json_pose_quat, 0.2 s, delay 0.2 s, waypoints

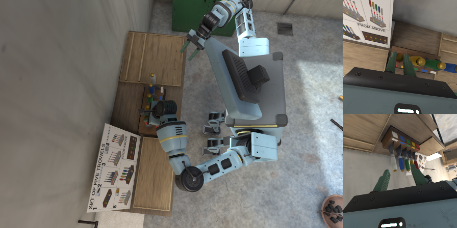R 392 -242 308, 51 57 -65, -75 66 0, 56. L 565 133 268, 51 0 -86, 0 -100 0, 19. Base. Camera 425 428 1282, 1 -31 -95, -99 -11 2
{"right": {"position": [0.392, -0.242, 0.308], "rotation": [0.384, -0.375, 0.826, 0.172], "gripper": 0.056}, "left": {"position": [0.565, 0.133, 0.268], "rotation": [0.002, 0.965, 0.003, 0.263], "gripper": 0.019}, "base": [0.000, 0.000, 0.000]}

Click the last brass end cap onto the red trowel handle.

{"right": {"position": [0.392, -0.241, 0.308], "gripper": 0.057}, "left": {"position": [0.565, 0.133, 0.276], "rotation": [0.000, 0.966, -0.005, 0.257], "gripper": 0.000}}
